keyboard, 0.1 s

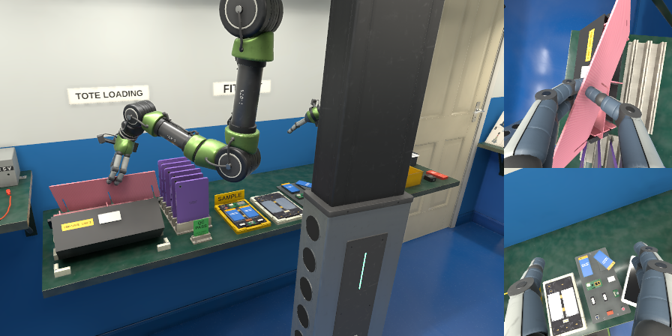R 253 424 1519, -20 76 62, 97 6 25, 126, tips 0 -75 146, 12 74 147, -12 74 147. L -428 470 1046, -28 90 -33, -51 15 85, 0, tips 0 5 143, 12 -9 147, -12 -10 147. Base. Camera 1542, 1 37 93, 100 -3 0

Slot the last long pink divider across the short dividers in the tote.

L> a2 w3
